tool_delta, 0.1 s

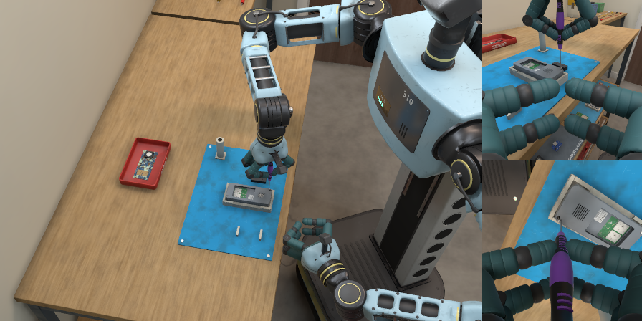R 65 1057 791, -1 100 2, -94 0 -33, 3, tips 18 -10 107, 19 9 108, -19 5 109, -19 -4 109. L 134 1059 647, -42 12 90, 91 0 42, 3, tips 19 10 109, 19 -10 109, -19 -10 109, -19 10 109. Base. Camera 1135, 0 79 62, 100 0 0

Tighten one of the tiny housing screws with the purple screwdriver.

R500500500500500500497t500510491i507485486m500482484r500518483 L500500500500500500499t500500499i500500500m500500500r500499500
